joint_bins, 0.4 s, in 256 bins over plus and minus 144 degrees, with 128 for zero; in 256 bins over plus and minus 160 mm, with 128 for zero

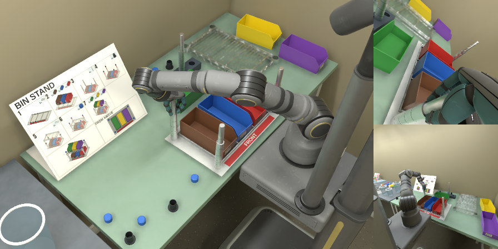R joints -54 50 -36 64 0 99 134, 461 183 153, 1 -1 -100, -35 -93 0, 12, tips 3 20 104, 15 43 104, 3 45 105. Torso joints 580. Base. Camera -201 884 1146, 44 -51 -74, -75 -66 1

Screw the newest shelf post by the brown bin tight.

129 129 128 126 130 130 131 1 128 128 128 128 128 128 128 128 128 128 128 128 128
